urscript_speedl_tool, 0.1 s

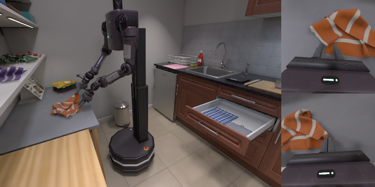R -643 501 1243, -60 70 -39, -47 9 88, 2. L -525 530 1011, -63 71 -31, -47 -3 88, 37. Base. Camera 1356, -1 39 92, 100 2 0

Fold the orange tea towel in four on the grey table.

speedl(in_tool([0.000, 0.000, 0.000, 0.00, 0.00, 0.00]), a=5) # right
rq_move(255) # right
speedl(in_tool([-0.045, 0.001, 0.031, 0.00, 0.00, 0.00]), a=5) # left
rq_move(177) # left
set_base([0.000, 0.000, 0.00])
